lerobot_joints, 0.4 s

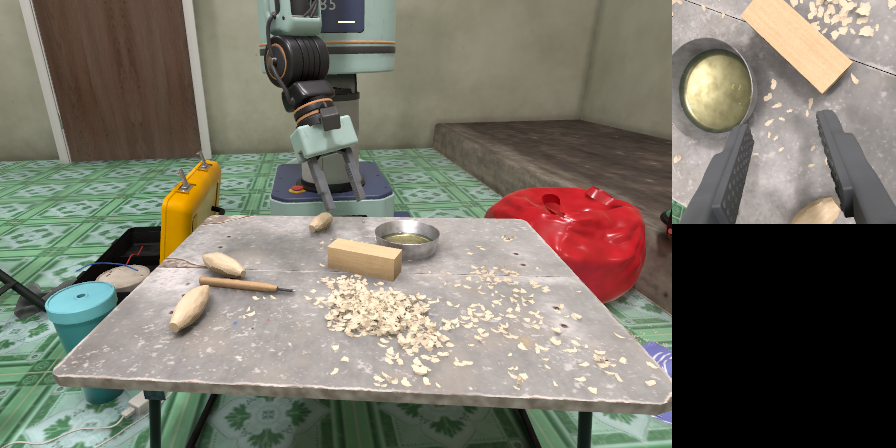R joints 12 89 3 90 -50 -24 15, 564 -7 365, 35 29 -89, 41 -90 -13, 42. Torso joints 6. Camera 1179 -65 576, -93 6 -36, 7 100 -2
{"j1.pos": 12.2, "j2.pos": 88.6, "j3.pos": 3.2, "j4.pos": 89.6, "j5.pos": -50.0, "j6.pos": -23.6, "j7.pos": 15.3, "grip.pos": 53, "t1.pos": 6.3}

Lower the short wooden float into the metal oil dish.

{"j1.pos": 7.0, "j2.pos": 86.8, "j3.pos": 0.4, "j4.pos": 95.1, "j5.pos": -31.1, "j6.pos": -20.8, "j7.pos": 20.1, "grip.pos": 53, "t1.pos": 6.2}
